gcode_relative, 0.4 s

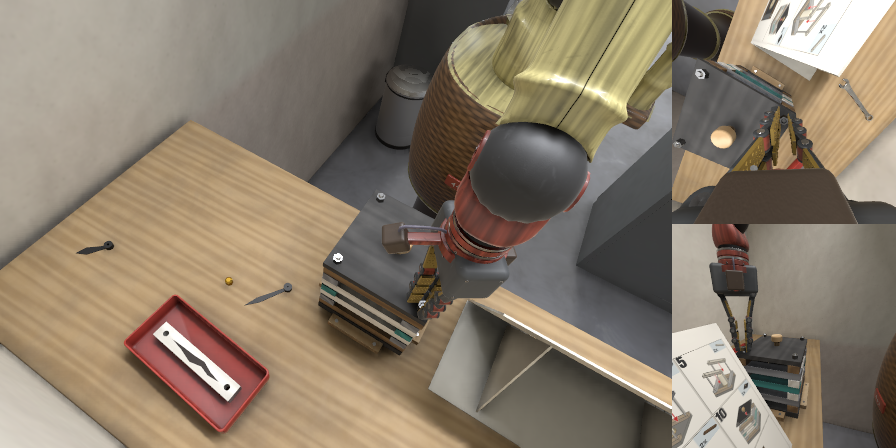R 549 76 197, 0 -1 -100, 78 63 -1, 12. Base. Camera 813 66 695, -48 -27 -83, -60 80 8

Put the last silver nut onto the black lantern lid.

G91 G1 X-0.2 Y-0.3 Z0.7 A-0.3 B0.0 C-49.8 S6.8
